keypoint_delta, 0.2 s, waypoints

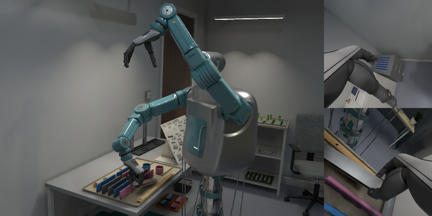R -114 675 1407, -8 100 4, 89 9 -45, 16, tips 16 24 124, 15 67 125, 7 44 68. L -82 44 1159, 0 100 0, 94 0 35, 96, tips 15 12 123, 21 -106 124, 4 -106 125. Base. Camera 750, 1 18 98, 100 -4 0

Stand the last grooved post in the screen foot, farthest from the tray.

R506467512516502493489499507t500505499i501494499m500500500 L500500500
